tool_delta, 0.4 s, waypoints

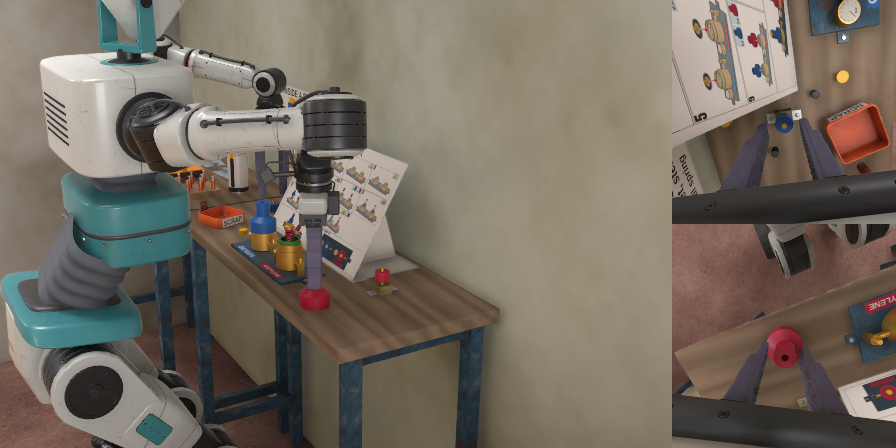R -40 573 1403, 0 100 0, 2 0 100, 43. L -151 556 1896, 0 100 1, -88 0 -48, 43. Base. Camera 629, 0 32 95, 100 0 0

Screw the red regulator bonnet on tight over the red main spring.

R500500501500500500477 L500500500
